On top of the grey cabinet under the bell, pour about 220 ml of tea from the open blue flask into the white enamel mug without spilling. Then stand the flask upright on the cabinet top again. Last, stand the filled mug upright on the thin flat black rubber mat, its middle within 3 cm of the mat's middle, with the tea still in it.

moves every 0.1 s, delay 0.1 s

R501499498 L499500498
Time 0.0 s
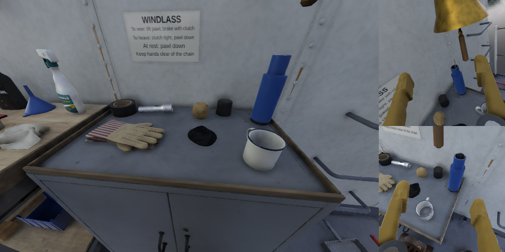C533 R576481300474550583596522517100e638480199 L501448322581507558558505419100e386430258

R499501499
R500505503501500499500
R501515512502501498500
R502526522504501497500
R503536532506502497500
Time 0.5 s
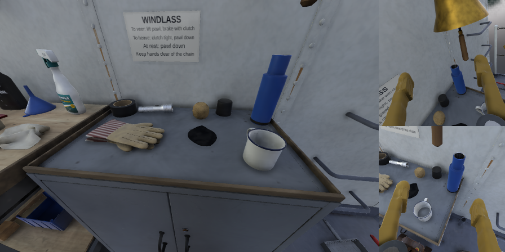C533 R576483303475549583596520517100e638479200 L501448322581507558558505419100e386431259

R504543538507502496500
R504547540507502495500
R503549541507502494500 L500498497
R502550542507502494500
R501550542507502495500
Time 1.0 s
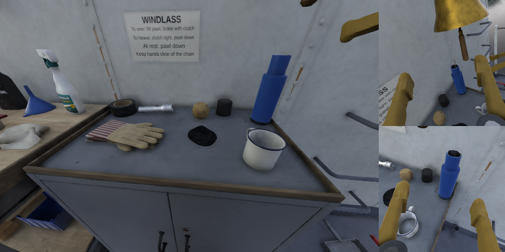C533 R577501320481543588598512515100e638470209 L501448322581507558558505419100e386431258

R500550542507501495500
R500549543507501495500
R500548542507501495500
R501546540507502495500
R501539533507502496500
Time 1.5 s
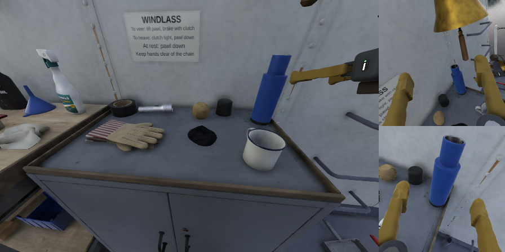C533 R578521338486536592599504514100e634468231 L501448322581507558558505419100e386430258

R501529524
R500517514
R500508507502501499500
hold
hold
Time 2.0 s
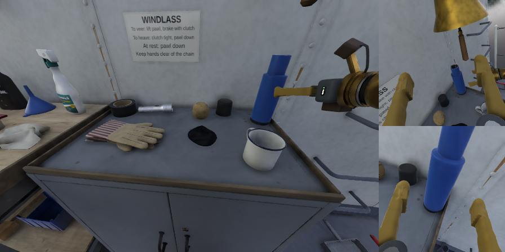C533 R578531346488531594599500512100e629474243 L501448322581507558558505419100e386430258

hold
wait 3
R501499497
R501498496
hold
hold
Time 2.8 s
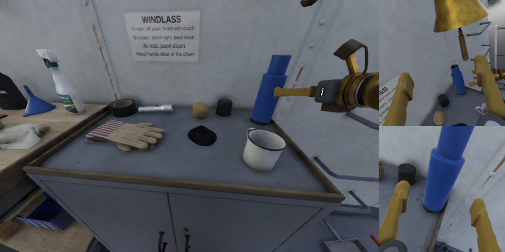C533 R578531346489531594599500512100e629475243 L501448322581507558558505419100e386430258

hold
R500500499
R499502504
R498504510
R496509522
R495514533
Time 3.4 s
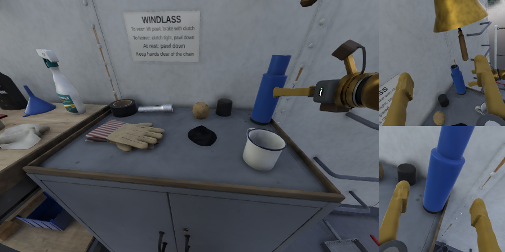C533 R578531347489531595599500512100e628475244 L501448322581507558558505419100e386430258

R494517541
R494517544
R494516540
R495513534
R496510526
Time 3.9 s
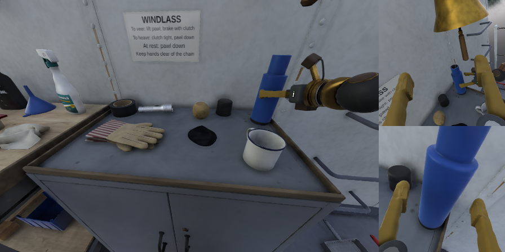C533 R576538363489531594599500512100e620479256 L501448322581507558558505419100e386430258

R497506519
R498503511
hold
hold
R500499498500500500460
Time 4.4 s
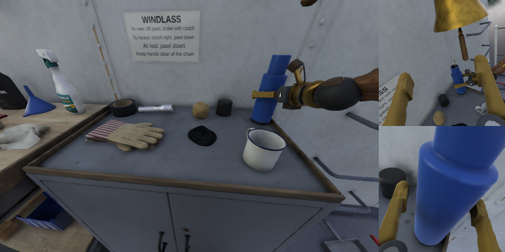C533 R575541372489531594599500512100e615482262 L501448322581507558558505419100e386430258

R500499498500500500460
R500499498500500500460
R500499498500500500460
R499499498500500500460
R499499498500500500490
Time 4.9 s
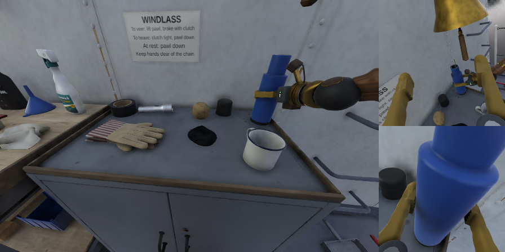C533 R575541372489531594599500512073e615482262 L501448322581507558558505419100e386430258

R499499498500500500490
R499499498500500500490
hold
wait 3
R498492498
R496483497500499499500
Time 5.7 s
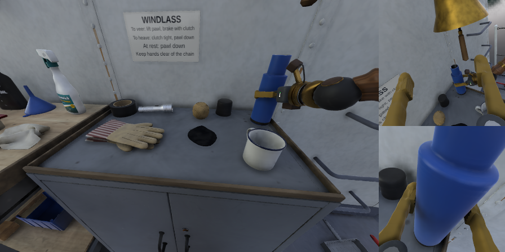C533 R575541372489531594599500512073e615482262 L501448322581507558558505419100e386430258

R494467493500499497500
R493454488501499493500
R498460477501497487500
R504474469501496482500
R510489464501495479500
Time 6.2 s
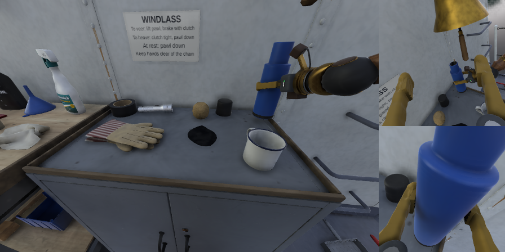C533 R573531369489532594599494514073e616472260 L501448322581507558558505419100e386430258

R513497462501494477500
R513501461501494476500
R513502461501494476500
R512504462501494476500
R512506463501494476500
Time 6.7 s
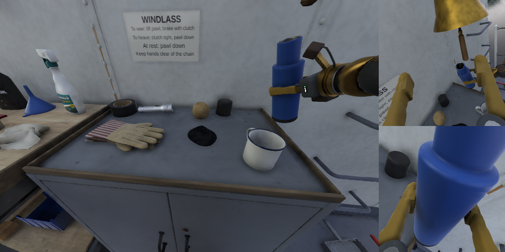C533 R577530354492535594591464521073e622465253 L501448322581507558558505419100e386430258

R511508463501494475500
R510509464501494475500
R509510465501494475500
R508512466501494476500
R508513467501494476500
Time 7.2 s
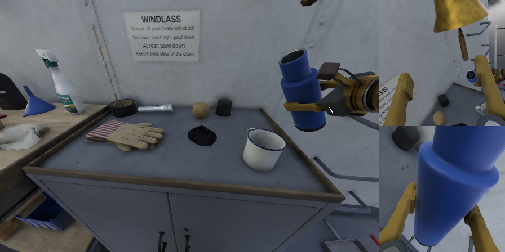C533 R582534340496536593572436527073e625463247 L501448322581507558558505419100e386431258

R508513467500495476500
R507513467500495476500
R506512469500495477500e491498514
R505509475501496482500
R504506482501497487500
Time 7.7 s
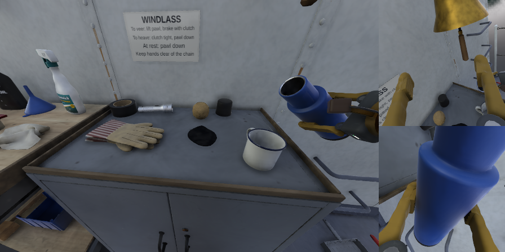C533 R584540328501536593546417531073e626463246 L501448322581507558558505419100e386430258

R502503488500498492500
hold
hold
hold
hold
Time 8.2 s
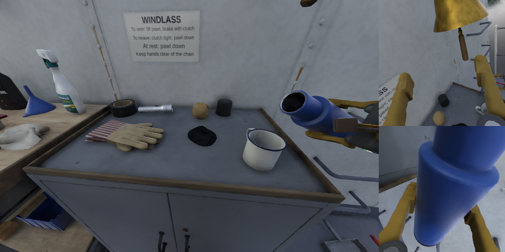C533 R585542324502536593535412533073e626463247 L501448322581507558558505419100e386431258

R501502498502500493500
R503507498503500488500
R503510498503500483500
R502510498503500482500
R501505498503500483500
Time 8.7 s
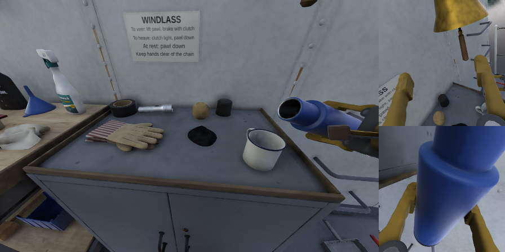C533 R586544324505534594528409531073e623464251 L501448322581507558558505419100e386431258

R501499498502500486500
R501495498502500489500
R500493497501500492500
R499493497501499494500
R499493498501499495500
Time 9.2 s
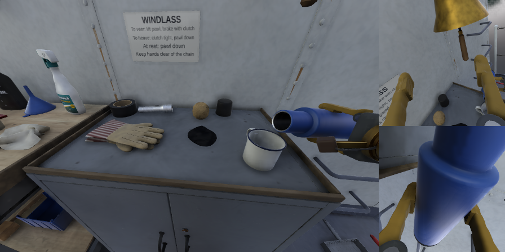C533 R587545324511529595509404528073e619465256 L501448322581507558558505419100e386431258

R500494498501500496500
R500494498501500496500
R500494498
R500494498501500497500
R499494497501500497500
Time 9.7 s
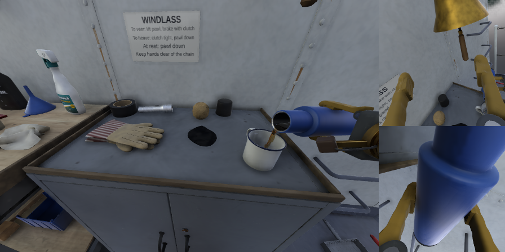C533 R587544324512527595504404527073e619464257 L501448322581507558558505419100e386431258

R499495497501500496500
R499495497
R499495498501500497500
R499495498501500497500
hold
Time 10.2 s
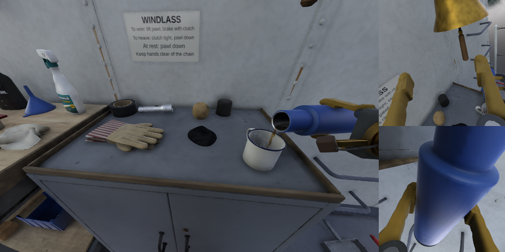C533 R586542324514526596500404526073e618464257 L501448322581507558558505419100e386431258

R500496498
hold
hold
R500498497
hold
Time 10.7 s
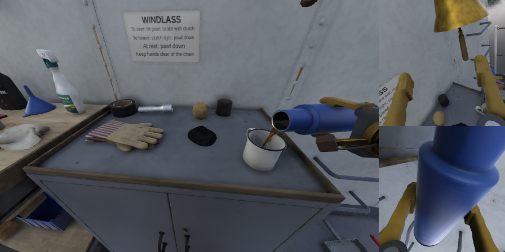C533 R586541324514526596499403526073e618463257 L501448322581507558558505419100e386431258

hold
R499498498500500499500
hold
hold
hold
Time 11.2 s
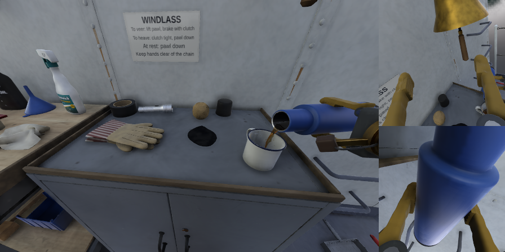C533 R586541324514526596498404526073e618463257 L501448322581507558558505419100e386431258

R500497497501500499500
R500496497501500498500
R500496497501500497500
R499496498
R499496498500500497500
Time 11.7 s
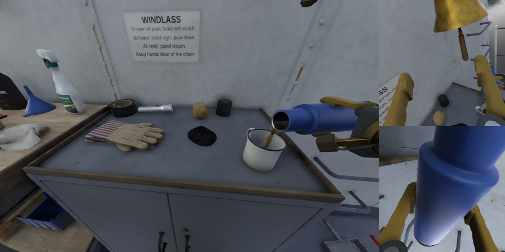C533 R586541324515525596497403526073e617463258 L501448322581507558558505419100e386431258

R499495498
R500495497501500498500
R500496497501500498500
hold
hold
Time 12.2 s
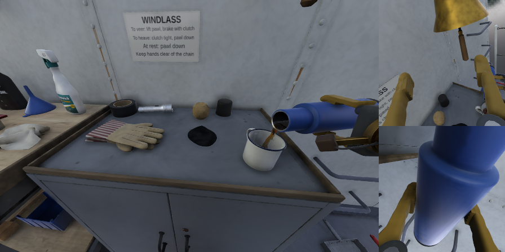C533 R586540324515524596495403525073e617462258 L501448322581507558558505419100e386431258

R499498498
hold
hold
hold
hold
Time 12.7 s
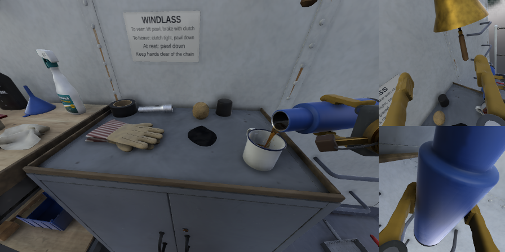C533 R586540324516524596494403525073e617462258 L501448322581507558558505419100e386431258

hold
hold
R500497498500499498500
hold
R499496498501500497500
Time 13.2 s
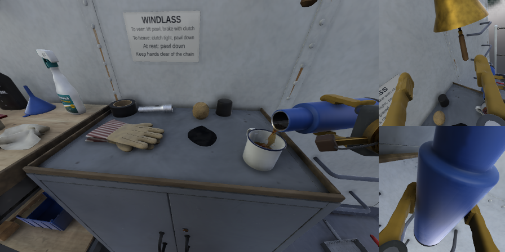C533 R586540324515524596494403525073e617462258 L501448322581507558558505419100e386431258

R499496497
R499496497501500497500
R499496497
R499496498
R499496498500500498500
